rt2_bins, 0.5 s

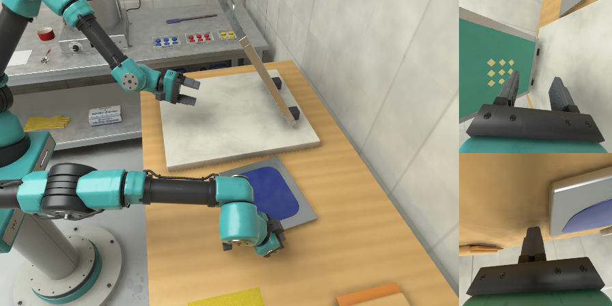R 953 -334 36, 58 18 -79, -24 97 5, 0. L 745 152 168, 95 -18 -27, -28 -5 -96, 55. Camera 798 -706 784, 5 68 -73, 100 -8 0

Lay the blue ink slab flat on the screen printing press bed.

0 113 158 121 125 139 118 254 128 128 128 128 128 128 106
